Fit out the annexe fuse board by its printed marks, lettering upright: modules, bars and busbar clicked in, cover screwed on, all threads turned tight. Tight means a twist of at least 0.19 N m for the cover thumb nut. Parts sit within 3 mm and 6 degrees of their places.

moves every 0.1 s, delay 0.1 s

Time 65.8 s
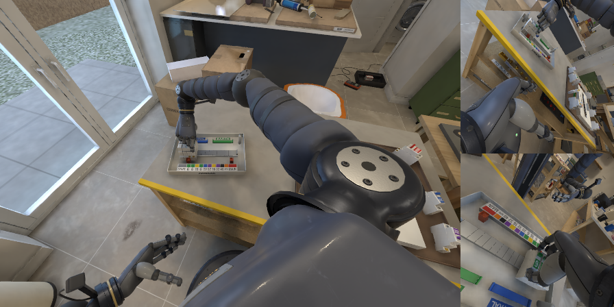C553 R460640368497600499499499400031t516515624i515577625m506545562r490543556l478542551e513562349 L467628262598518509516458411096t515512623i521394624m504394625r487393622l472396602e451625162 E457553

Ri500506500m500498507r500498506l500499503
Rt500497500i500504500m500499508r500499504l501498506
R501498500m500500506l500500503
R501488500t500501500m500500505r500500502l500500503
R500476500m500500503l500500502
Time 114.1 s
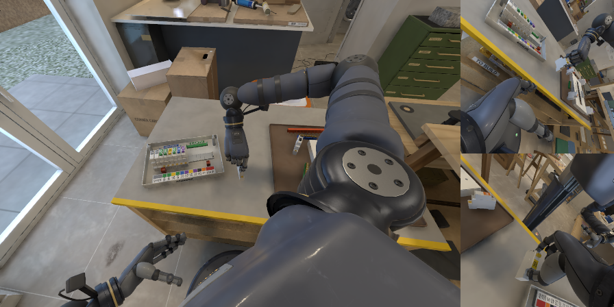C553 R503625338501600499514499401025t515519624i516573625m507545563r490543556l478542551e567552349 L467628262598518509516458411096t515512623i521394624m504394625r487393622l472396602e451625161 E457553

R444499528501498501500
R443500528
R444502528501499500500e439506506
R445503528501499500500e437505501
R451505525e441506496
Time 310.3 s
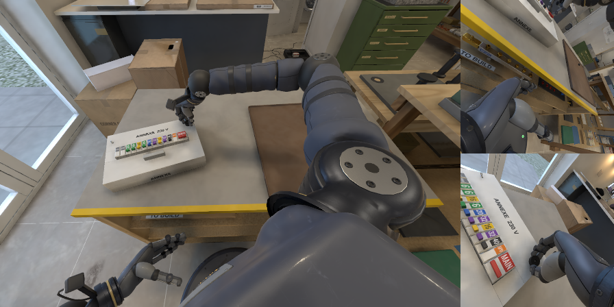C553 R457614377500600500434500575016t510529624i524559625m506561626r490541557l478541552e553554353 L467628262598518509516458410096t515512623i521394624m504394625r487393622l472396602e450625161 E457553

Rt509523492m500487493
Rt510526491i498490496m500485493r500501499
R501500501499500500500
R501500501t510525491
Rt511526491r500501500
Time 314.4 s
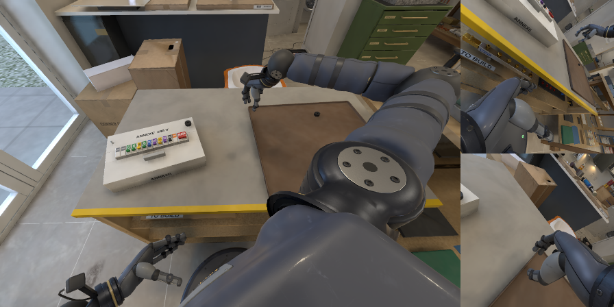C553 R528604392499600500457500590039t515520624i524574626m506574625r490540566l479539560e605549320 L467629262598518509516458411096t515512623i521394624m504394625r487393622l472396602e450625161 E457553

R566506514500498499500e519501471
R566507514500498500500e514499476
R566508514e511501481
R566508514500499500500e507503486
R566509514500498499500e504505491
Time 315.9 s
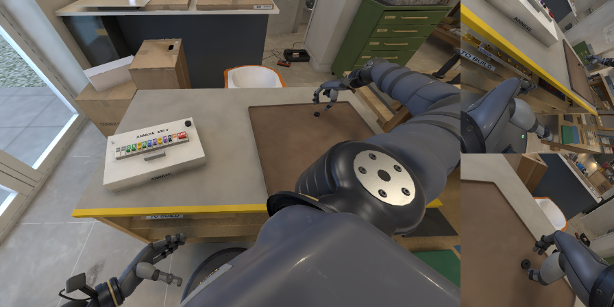C553 R603617408500600500452500588039t515520624i524574626m506574625r490540566l479539560e610554311 L467629262598518509516458411096t515512623i521394624m504394625r487393622l472396602e450625161 E457553

hold
R501509500
R501518500501499500500
R500522500
R500521499
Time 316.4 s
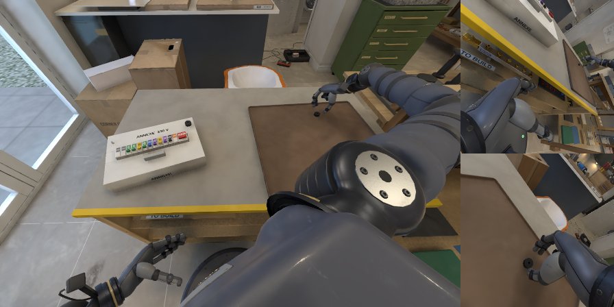C553 R603623408500600500452500588039t515520624i524574626m506574625r490540566l479539560e609555312 L467629262598518509516458411096t515512623i521394624m504394625r487393622l472396602e450625161 E457553

R500516499
R500511500
hold
R500501500
R500500500
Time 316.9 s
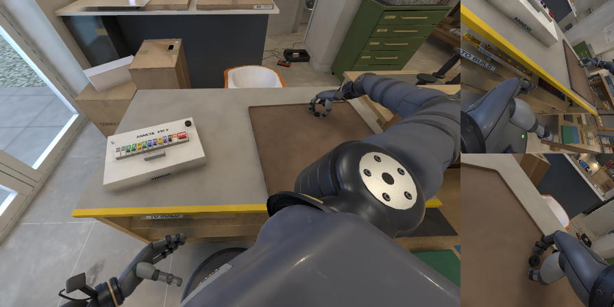C553 R603629408500600500452500588039t515520624i524574626m506574625r490540566l479539560e609556313 L467629262598518509516458411096t515512623i521394624m504394625r487393622l472396602e450625161 E457553

Rt500505500i500493500m500495500
hold
Rt500505500i500493500m500495500
Rt500504500i500493500m500495500
Rt500504500i500493500m500495500
Rt500504500i500493499m500495500
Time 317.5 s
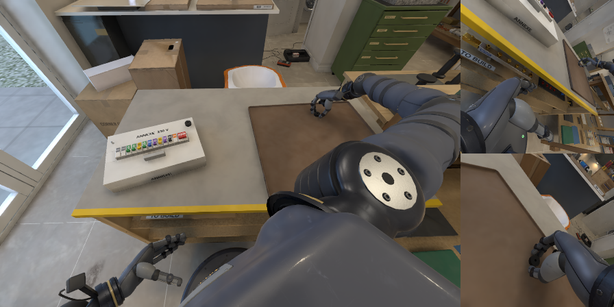C553 R603629408500600500452500588024t515526624i524563626m506566625r490540566l479539560e609556314 L467629262598518509516458411096t515512623i521394624m504394625r487393622l472396602e450625161 E457553

Rt500505500i499493499m500495500
Rt500500499i499498500m500495500
Rt500503499i499498499m500499499
Rt501510497i499496498m500498498r500500499l500501499
Rt502517496i499493497m500496497r500500497l501500497
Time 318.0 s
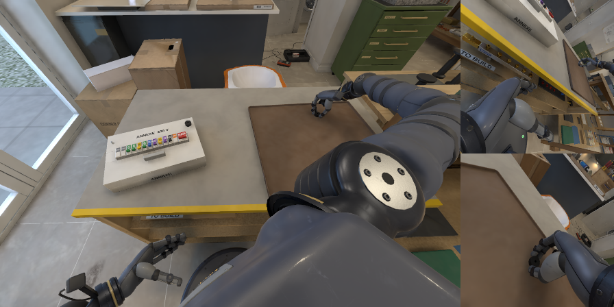C553 R603629408500600500452500588019t514527624i524559625m506562625r490540566l478539559e608556313 L467629262598518509516458411096t515512623i521394624m504394625r487393622l472396602e450625161 E457553

Rt502519495i499491497m500493497l501500497
Rm500492497r500500497l501501497
Ri498491497r500500497l501501497
Rr500500497
Rr500500497l500500498
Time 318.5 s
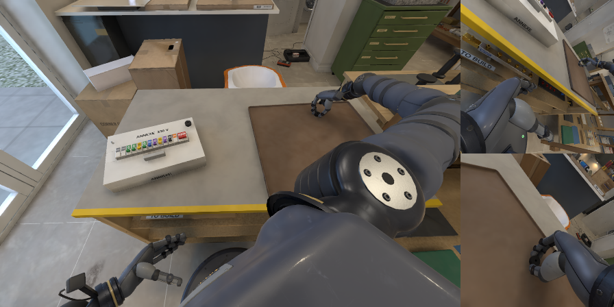C553 R603629408500600500452500588016t515529624i524559625m506562625r490540561l479540555e608556313 L467629262598518509516458411096t515512623i521394624m504394625r487393622l472396602e450625161 E457553

hold
Rr500501497l500500498
hold
hold
R500487500r499501499l500501499
R500472500
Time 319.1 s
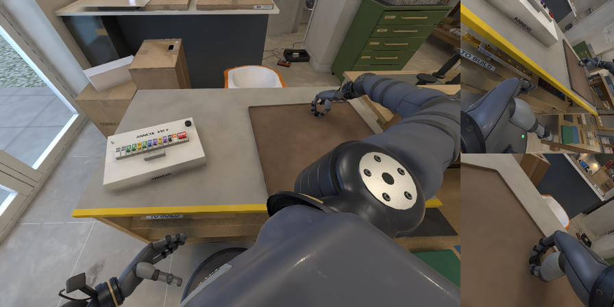C553 R603626408500600501452499588016t515529624i524559625m506562625r490541557l479540552e609556313 L467629262598518509516458411096t515512623i521394624m504394625r487393622l472396602e450625161 E457553

R500461499
R500455500r500501499l500501499
R500459500
R499468500
R499482500
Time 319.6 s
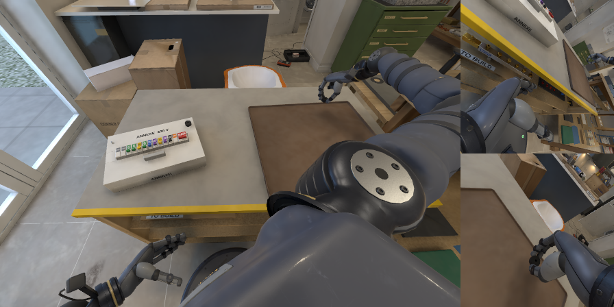C553 R603606408500600501452499588016t515529624i524559625m506562625r490542556l478542551e611552310 L467629262598518509516458411096t515512623i521394624m504394625r487393622l472396602e450625161 E457553

R500494500
hold
hold
B500500501
B500500509
B500500525
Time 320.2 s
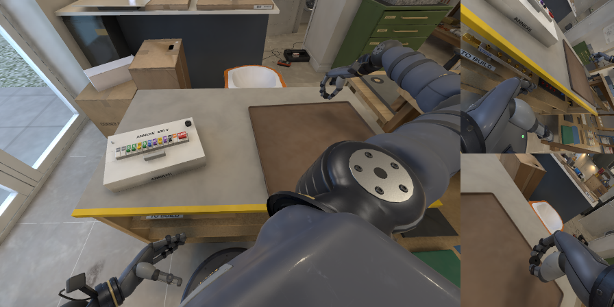C553 R603604408500600500452499588016t515529624i524559625m506562625r490542556l478542551e611552310 L467629262598518509516458411096t515512623i521394624m504394625r487393622l472396602e450625161 E457553

R498500501 B500500543
B500500556
R498499501 B500500564
R499499500 L499500499 B500500565
B500500561
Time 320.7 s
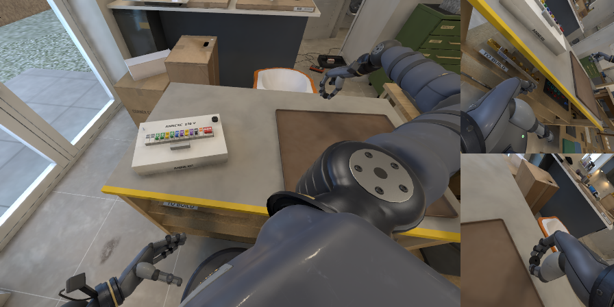C553 R603604408500600500452500588016t515529624i524559625m506562625r490542556l478542551e611552310 L467629262598518509516458411096t515512623i521394624m504394625r487393622l472396602e450625161 E457553

B500500551
B500500537
R502500499 B500500520
L501500500
R503500499
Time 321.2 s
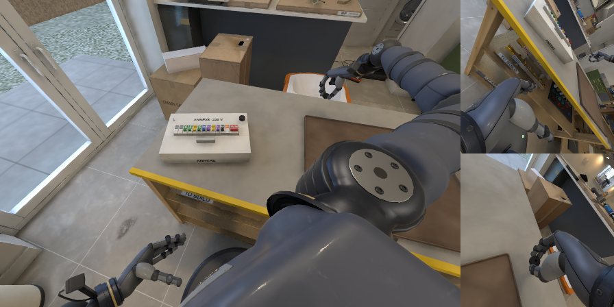C553 R603604408500600500452500588016t515529624i524559625m506562625r490542556l478542551e611552310 L467629262598518509516458411096t515512623i521394624m504394625r487393622l472396602e450625161 E457553

R501500499
hold
hold
hold
R493488499500498500500
R482478497500495500500
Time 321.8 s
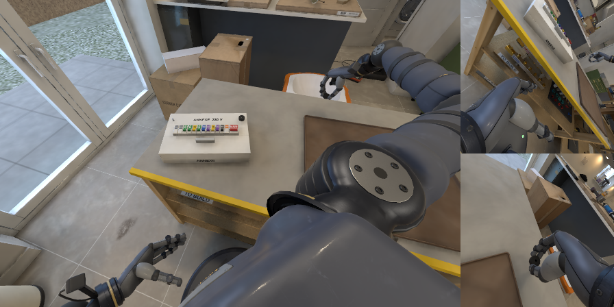C553 R603604408500600500451500587016t515529624i524559625m506562625r490542556l478542551e611551309 L467629262598518509516458411096t515512623i521394624m504394625r487393622l472396602e450625161 E457553

R465481494500489500500
R450489492500485500500
R440494491500482500500
R436496490499480500500
R434497490499480500500
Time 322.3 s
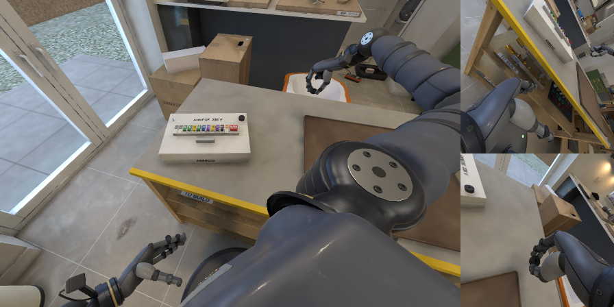C553 R579596404500600500431500572016t515529624i524559625m506562625r490542556l478542551e610550312 L467629262598518509516458411096t515512623i521394624m504394625r487393622l472396602e450625161 E457553

R433497490500480500500
R434498490500480501500
R435499490500480501500
R434500490500480500500
R434500490500480500500
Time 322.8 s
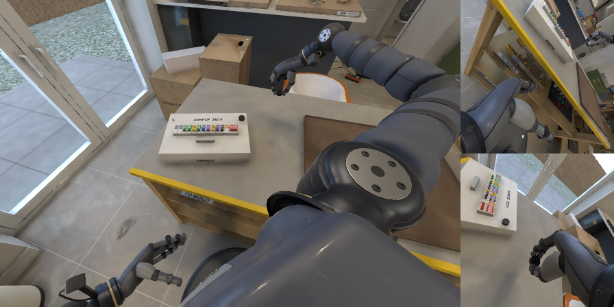C553 R546595399500600500410500544016t515529624i524559625m506562625r490542556l478542551e604550321 L467629262598518509516458411096t515512623i521394624m504394625r487393622l472396602e450625161 E457553

R434501489500480500500
R435502489500480501500
R435502490500480501500
R435502491500480500500e457497531 Le500500500
R434504490500480500500e453496529
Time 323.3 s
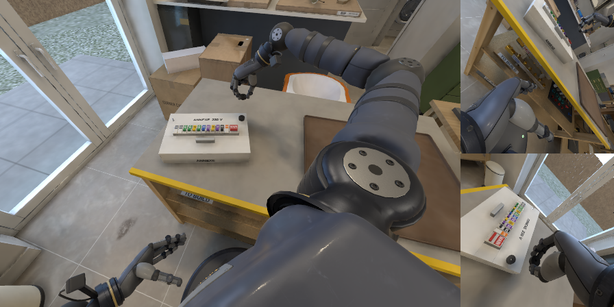C553 R505596393500600500400500503016t515529624i524559625m506562625r490542556l478542551e582549341 L467629262598518509516458411096t515512623i521394624m504394625r487393622l472396602e450625161 E457553

R434504490500480500500e448499527
R435506489500480500500e444501523
R435506490500480501500e440502519
R435506490500481501500e434503515
R436507490500481500500
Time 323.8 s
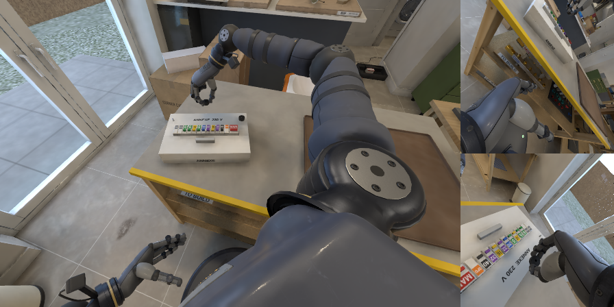C553 R469599388500600500406500465016t515529624i524559625m506562625r490542556l478542551e549549353 L467629262598518509516458411096t515512623i521394624m504394625r487393622l472396602e450625161 E457553

R441507491500482500500
R449508492500484500500
R461510494501488500500
R474512496501492500500
R487507498
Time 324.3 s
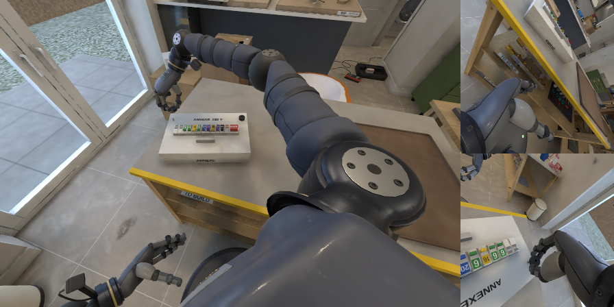C553 R442604384500600500420500439016t515529624i524559625m506562625r490542556l478542551e517553352 L467629262598518509516458411096t515512623i521394624m504394625r487393622l472396602e450625161 E457553

hold
R501500500
R501500500
hold
hold
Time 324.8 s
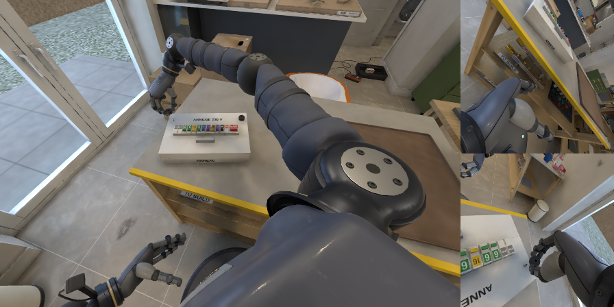C553 R440605383500600500421500438016t515529624i524559625m506562625r490542556l478542551e516553351 L467629262598518509516458411096t515512623i521394624m504394625r487393622l472396602e450625161 E457553

R503505501
R505510501499500501500
R503512501
R501511501
R500509500
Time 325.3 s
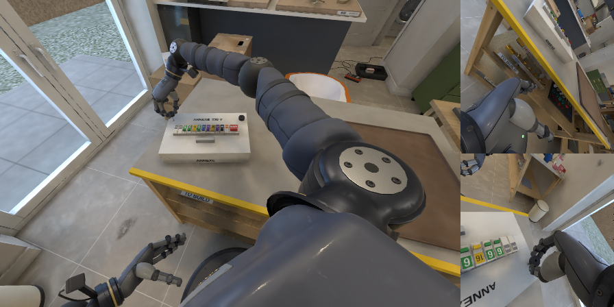C553 R441610384499600499421499438016t515529624i524559625m506562625r490542556l478542551e517556351 L467629262598518509516458411096t515512623i521394624m504394625r487393622l472396602e450625161 E457553

R500506499
R500504500
R500503500
R500503500
R500503500t503517495m499492497r500501500
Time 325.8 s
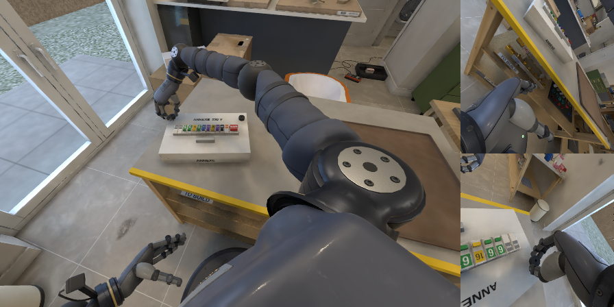C553 R441612384499600499421499438016t515529624i524559625m506562625r490542556l478542551e517558351 L467629262598518509516458411096t515512623i521394624m504394625r487393622l472396602e450625161 E457553

R500502500e499497500
hold
hold
hold
R500501500
R500503500
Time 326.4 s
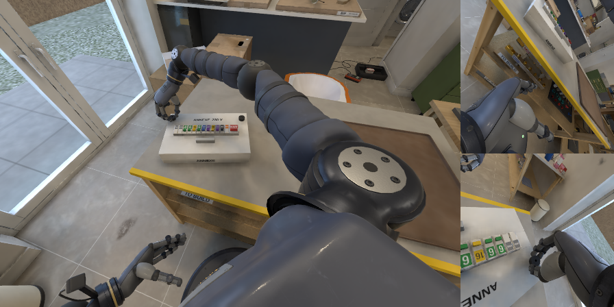C553 R441613384499600499421499438016t515529624i524559625m506562625r490543556l478542551e516557351 L467629262598518509516458411096t515512623i521394624m504394625r487393622l472396602e450625161 E457553

R500503500
R500502500500503500500
R500502500500518500500
R500502500500534500500t501516495
R500502500500540500500e544489507
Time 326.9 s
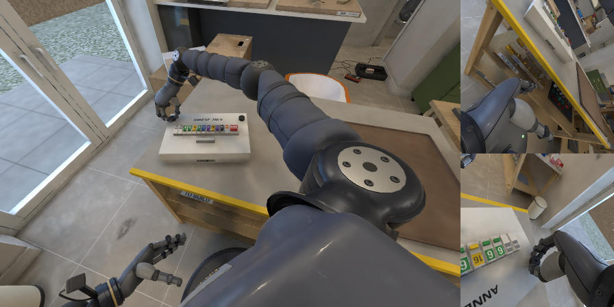C553 R441614384499600499411499454016t516529624i524559625m506562625r490543556l478542551e526557353 L467629262598518509516458410096t515512623i521394624m504394625r487393622l472396602e450625161 E457553

R500502500500539500500
R500501500500536500500
R500501500500535500500e512474500
R500502501500533500500
R500501501500531500500
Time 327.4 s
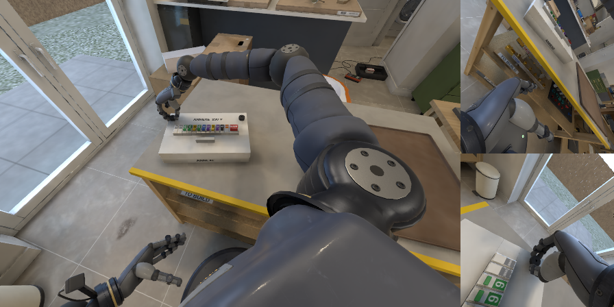C553 R440614384500600500402500522016t515530624i524559625m506562625r490543556l478542551e537545354 L466629262598518509516458411096t515512623i521394624m504394625r487393622l472396602e450625161 E457553

R500501500500530500500e499489499
R500502501500533500500e497502500
R501501501500538500500
R501501501500542499500
R500501502500547499500
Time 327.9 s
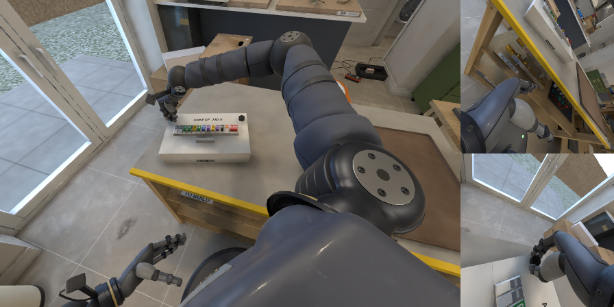C553 R440614384499600500429499570016t515530624i524559625m506563625r490543556l478542551e535543354 L467629262598518509516458411096t515512623i521394624m504394625r487393622l472396602e450625161 E457553

R501501502500553500500
R501501502500556500500e452501491
R501501502500557499500t500515496 Le500500500
R502500501500557499500
R502501501500555499500
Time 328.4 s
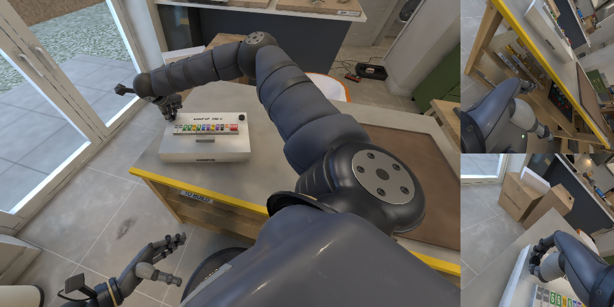C553 R441614385500600500529500596016t515529624i524558625m506562625r490543556l478542551e508545349 L467629262598518509516458410096t515512623i521394624m504394625r487393622l472396602e450624161 E457553

R502501500500536499500
R501501499500514499500t501517495i499493498m500493498
hold
hold
hold
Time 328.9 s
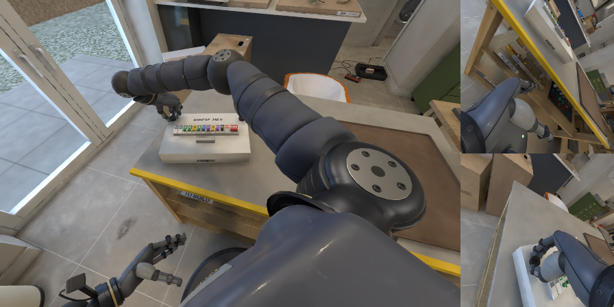C553 R441614385501600500568499574016t514529624i525558625m506562625r490543556l478542551e499548344 L467629262598518509516458411096t515512623i521394624m504394625r487393622l472396602e450625161 E457553

R502501499t501510497i499496498m500496498
R502501499499498501500t500502500i500499500m500499500
R502501499499497501500t500499500i500501500m500501500
R502501499499493500500t499498500i500502500m500503500
R501501499500474500500t499497500i500504500m500504500
R500500500500454501500t499494500i500508500m500506500r500499501l500499501e540486517
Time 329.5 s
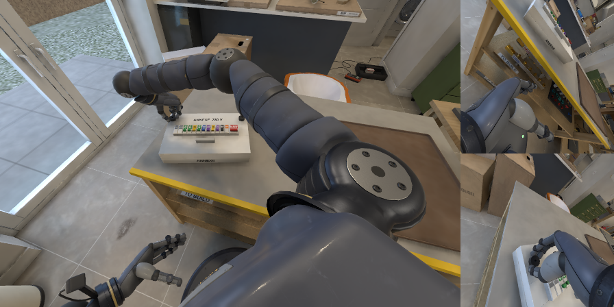C553 R441615385500600500560500580021t515526624i525561626m506564625r490543556l478542551e504547347 L467629262598518509516458411096t515512623i521394624m504394625r487393622l472396602e450625161 E457553

R500499500499446501500t500494500i499510500m500506500r500500503 Le500500500
R500499499499444500500t500498500i499507500m500504500r500498506l501498505
R499499498500443500500t501501500r500499503l501499504
R499500498500445501500r500497504
R499499499500451501500r500498504l501499503e534501504
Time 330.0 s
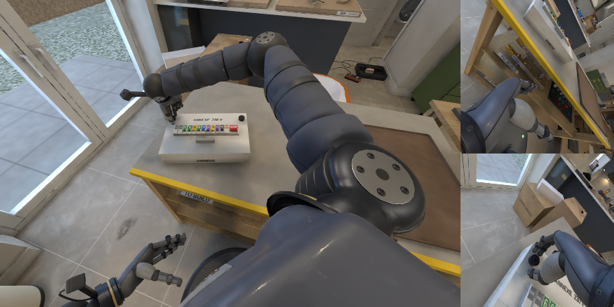C553 R441615385501600499465501593034t515522624i524570626m506571625r490541561l479540555e529544354 L467629262598518509516458411096t515512623i521394624m504394625r487393622l472396602e450625161 E457553

R499499499499457501500t500501500e523496501
R499499499499461501500l500499502
R499499500500465501500r500501501l500500502
R499498500500467501500r500501501
R500499500500468501500t500501500i500498500m500499500
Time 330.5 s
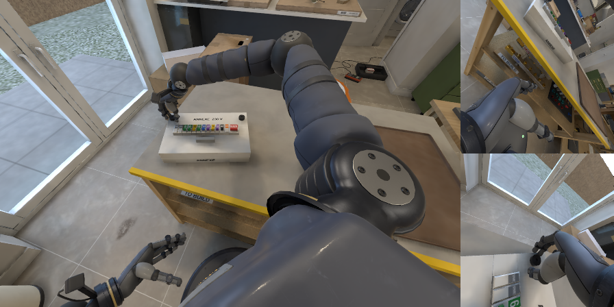C553 R440614384501600499410501544032t515523624i524570626m506571625r490540565l479539559e537545354 L467628262598518509516458410096t515512623i521394624m504394625r487393622l472396602e450625161 E457553

R500499500500467501500t500505500i500494500m500495500e498526500 Le500499500
R500500500500465500500t500505500e491534499
R500501500500463500500t500505500i500494500m500495500e481533497
R500500500500461500500t500505500i500494500m500495500e470530494
R499499500501459500500t500499500i500494500m500495500e458523491
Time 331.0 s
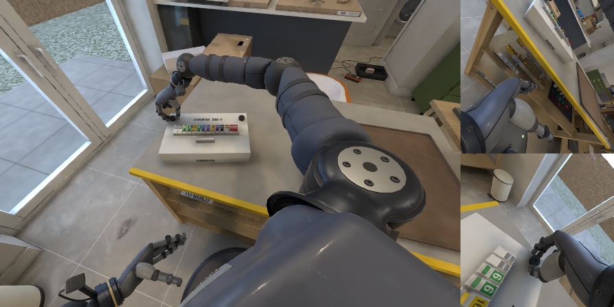C553 R440614384501600499402500480021t516528625i524563626m506565626r490540566l479539559e529561353 L466629262598518509516458411096t515512623i521394624m504394625r487393622l472396602e450625161 E457553

R500501500500461500500i499493500m500495500
R500501500500475500500t499506499i499497499m500498499
Rt500515497i499495498m500497498r500500498l500501498
R501500500501498500500t500522494i499494497m500496497r500500497l501500497
R500500500i498492496m500494497l501500497
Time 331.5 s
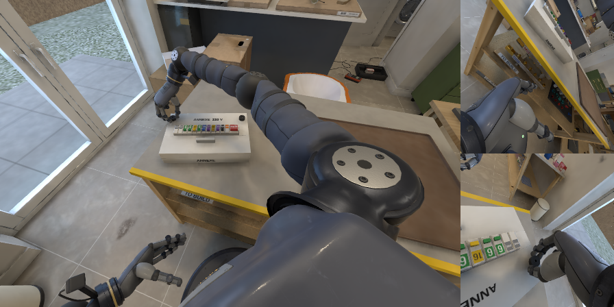C553 R441614384500600499421499439018t516528625i524561626m506562625r490540565l479539558e515563350 L467629262598518509516458411096t515512623i521394624m504394625r487393622l472396602e450625161 E457553

Rt501520494i498490497m500491497r500500497l501500498
Rt501519494r500500497l500500498
R499499500l500500498
Rr500500497l500500498
R499500500500503500500
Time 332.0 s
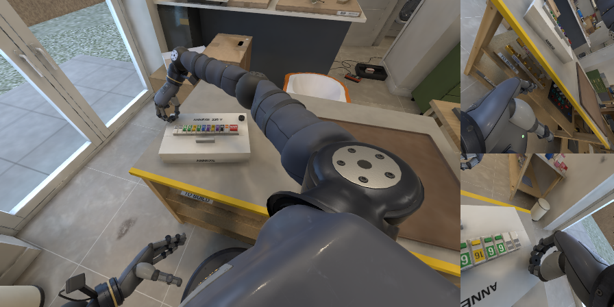C553 R441614384500600500421500438017t516529625i524560626m506562625r491540561l479539555e515563350 L467629262598518509516458411096t515512623i521394624m504394625r487393622l472396602e450625161 E457553

R499500501500519500500r500501497l500501498
R499499501501535500500
R499499500501541500500
R499499501500542500500r499501499l500501499
R499499501500541501500e529491503
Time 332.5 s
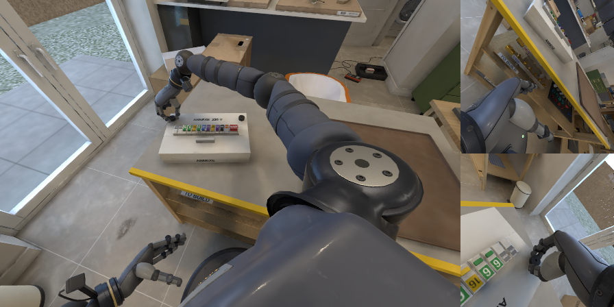C553 R440614384501600500401501485017t516529625i524560626m506562626r491541557l479540552e533565353 L466629262598518509516458411096t515512623i521394624m504394625r487393622l472396602e450625161 E457553

R499499501501539501500
R499499501500538501500r500501499l500501499
R499499501500539501500
R500499501500540500500
R500499501500542500500
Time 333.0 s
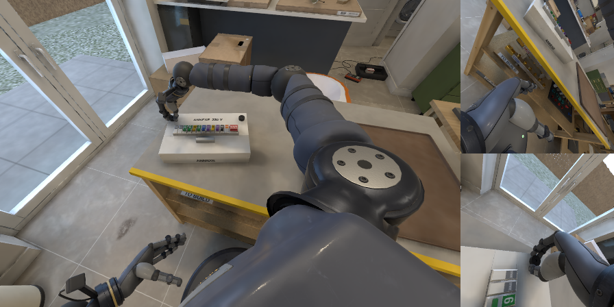C553 R440615384500600500413500549017t515529625i524559626m506562626r490542556l478542551e539561353 L467629262598518509516458411096t515512623i521394624m504394625r487393622l472396602e450625161 E457553

R500499501500546500500
R500499501500551500500
R501498501500554500500t504520494m499491496r500501500
R501498501500554500500e453503492
R501498501501554499500
